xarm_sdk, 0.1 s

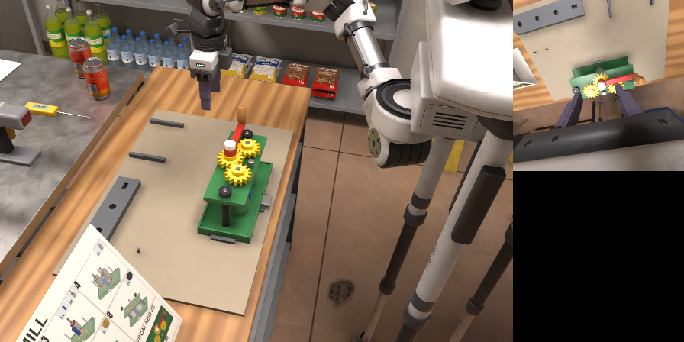R 648 -24 322, 0 1 -100, -1 -100 -1, 60. Base. Camera 372 836 938, 14 -72 -68, -98 -22 3
arm.set_servo_cartesian([647.7, -24.0, 322.2, -179.6, 0.0, -0.3])
arm.set_gripper_position(461)
base.move(0.0, 0.0, 0.0)

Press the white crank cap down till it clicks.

finish()
